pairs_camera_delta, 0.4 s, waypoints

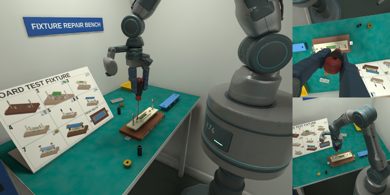R -46 -32 694, 0 90 43, -84 23 -49, 30. Base. Camera 483, 0 -90 -43

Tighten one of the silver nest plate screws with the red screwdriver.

position x=+5 y=-1 z=-1 rotation rx=-0.2 ry=-46.3 rz=-22.1 grip=-9 | base forward=+0 left=+0 turn_left=+0.0
